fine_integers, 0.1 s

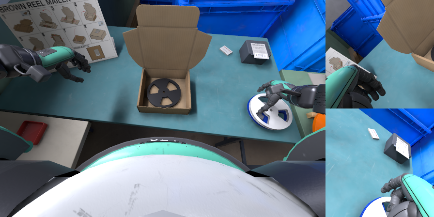R 323 -403 114, -1 2 -100, 96 -27 -1, 60, tips 15 -4 124, 15 98 126, 6 43 74, -10 40 66, -22 39 60. L 373 284 213, 12 -6 -99, -93 34 -14, 26, tips 15 -26 125, 21 -68 126, 4 -67 125, -13 -67 122, -27 -70 109. Base. Head 0 63. Camera 82 0 562, 41 0 -91, 0 -100 0
32262,-40290,11436,-24865,-18910,-56,6016,1500,-449,12422,1487,9814,12556,641,4321,7383,-989,3994,6630,-2155,3912,5979,37256,28391,21260,-17617,25116,-1849,2618,1504,-2615,12454,2072,-6757,12589,424,-6709,12508,-1288,-6745,12186,-2729,-6997,10937,0,0,0,10,11006

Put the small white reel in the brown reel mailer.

31260,-45006,11307,-25914,-17479,120,6005,1508,-458,12408,1492,9809,12559,642,4346,7361,-999,4073,6561,-2134,3914,5984,37284,28391,21255,-17618,25115,-1835,2627,1495,-2677,12453,2075,-6751,12591,422,-6721,12586,-1290,-6739,12189,-2733,-6979,10936,-2,-3,0,10,11005
